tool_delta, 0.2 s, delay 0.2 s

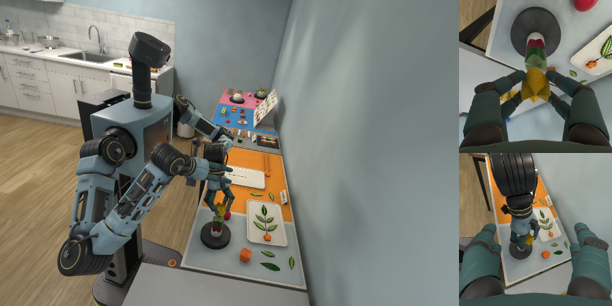R 7 470 642, 50 59 63, 86 -34 -38, 112, tips 19 -66 131, 19 66 131, -19 66 131, -19 -66 131. L 61 660 687, 21 90 -38, 88 0 47, 29, tips 19 22 131, 19 -22 131, -19 -22 131, -19 23 131. Base. Camera 827, 8 51 86, 99 -15 0

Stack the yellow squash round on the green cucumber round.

R500500500500500500500 L510500520500500500485t500496499i500507498m500507498r500493498 B500500500
